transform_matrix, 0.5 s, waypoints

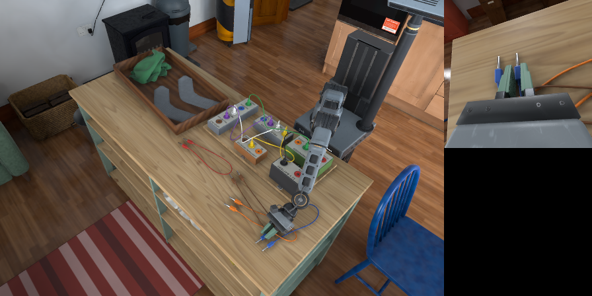R 771 250 22, 86 -8 -50, -10 -100 0, 13. Base. Camera 1293 562 1171, -44 -50 -74, -75 66 1
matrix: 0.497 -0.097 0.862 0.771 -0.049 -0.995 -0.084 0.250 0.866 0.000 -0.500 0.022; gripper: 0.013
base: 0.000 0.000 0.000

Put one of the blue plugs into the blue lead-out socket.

matrix: 0.471 -0.075 0.879 0.738 -0.022 -0.997 -0.073 0.246 0.882 0.015 -0.471 0.120; gripper: 0.000
